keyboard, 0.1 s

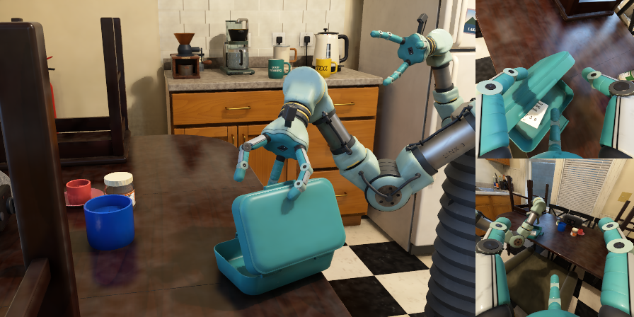R 436 105 1286, -77 7 -63, -58 34 74, 142, tips 0 -82 147, 71 41 147, -71 41 147. L 50 299 750, -36 67 -65, -82 -56 -12, 96, tips 0 56 147, 48 -28 147, -49 -28 147. Camera 464, 0 30 95, 100 0 0

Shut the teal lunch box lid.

L> a5 f6 w6 k3 l3
